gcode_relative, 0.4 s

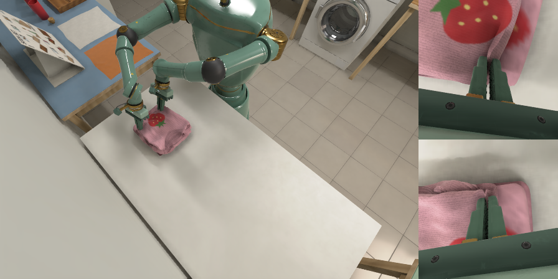R 653 -119 68, 35 10 -93, 1 -99 -10, 3. L 509 -108 68, 47 6 -88, 1 -100 -6, 6. Base. Camera 829 454 948, -33 -26 -91, -58 81 -2

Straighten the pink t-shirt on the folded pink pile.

T1 G91 G1 X-0.1 Y1.4 Z0.1 A0.0 B0.0 C0.0 S1.0
T2 G91 G1 X-0.7 Y1.6 Z0.1 A0.3 B-0.1 C0.3 S0.0
